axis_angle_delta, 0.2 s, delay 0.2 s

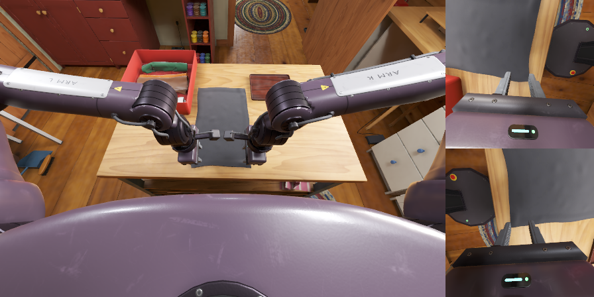R 342 -81 97, 18 14 -97, 98 0 18, 38. L 344 86 95, 19 -14 -97, -98 -1 -18, 38. Base. Head 0 63. Camera 98 0 603, 46 0 -89, 0 -100 0

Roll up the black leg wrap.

right position: -0.1 0.1 0.1; rotation: 0.23 0.96 0.18 0.6
left position: -0.1 -0.1 0.1; rotation: -0.07 0.94 -0.33 0.7
base: 0.0 0.0 0.0
head: 0.1 0.0
